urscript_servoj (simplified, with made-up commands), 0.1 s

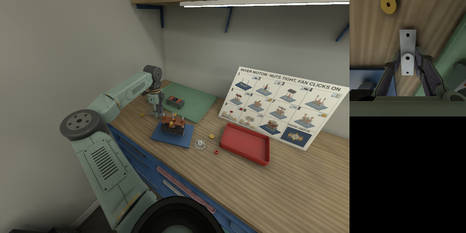R joints -56 99 86 82 82 96 -104, 788 139 884, 0 0 -100, 97 -23 0, 31. Torso joints 613. Base. Head 3 42. Camera 240 4 1350, 74 4 -67, 5 -100 0
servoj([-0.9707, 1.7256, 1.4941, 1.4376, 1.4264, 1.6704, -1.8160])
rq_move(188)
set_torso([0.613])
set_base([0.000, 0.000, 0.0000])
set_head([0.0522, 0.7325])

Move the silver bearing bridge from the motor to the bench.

servoj([-0.9724, 1.7188, 1.4999, 1.4429, 1.4318, 1.6617, -1.8189])
rq_move(212)
